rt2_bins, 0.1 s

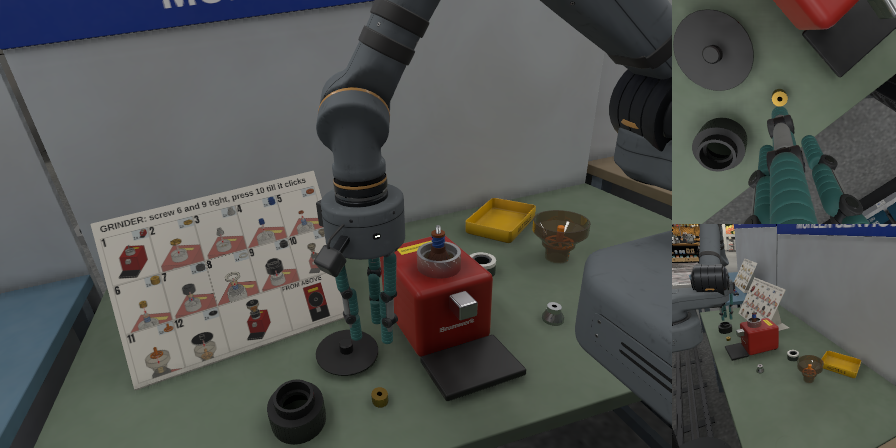R 315 341 147, 1 1 -100, -1 -100 -1, 34. Base. Camera -139 465 542, 88 -18 -44, -25 -96 -12

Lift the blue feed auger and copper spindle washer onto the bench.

0 131 123 147 128 128 128 186 128 128 128
